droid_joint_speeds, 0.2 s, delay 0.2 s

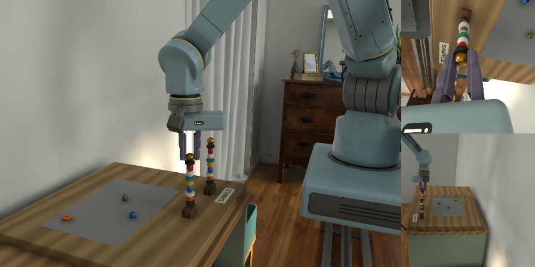R joints -70 39 -43 116 28 48 53, 410 287 922, -1 0 -100, 89 45 -1, 16. Torso joints 530. Base. Camera 135 881 1144, 36 -89 -26, -92 -38 1

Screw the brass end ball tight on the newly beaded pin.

[-0.29, 0.25, -0.49, 0.03, 0.26, 0.34, 1.41, 0.91, -0.005, 0.000, 0.000, 0.00]
